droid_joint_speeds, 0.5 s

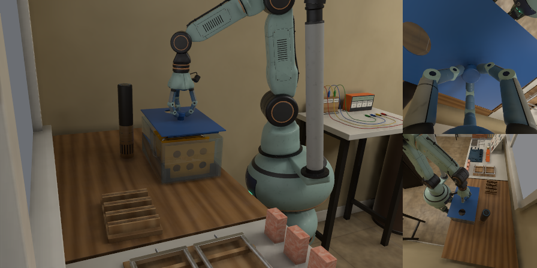R joints 4 -7 120 1 58 -110, 328 -21 205, -1 0 -100, -27 96 1, 27, tips 0 -20 145, 20 11 146, -19 11 145. Torso joints 252. Base. Camera 384 1204 553, -10 -94 -33, -99 10 4

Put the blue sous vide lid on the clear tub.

[0.01, 0.07, -0.01, 0.02, 0.01, -0.01, 0.91, 0.000, 0.000, 0.000, 0.000, 0.000, 0.000, 0.000, 0.000, 0.000, 0.000, 0.000, 0.000, 0.000]
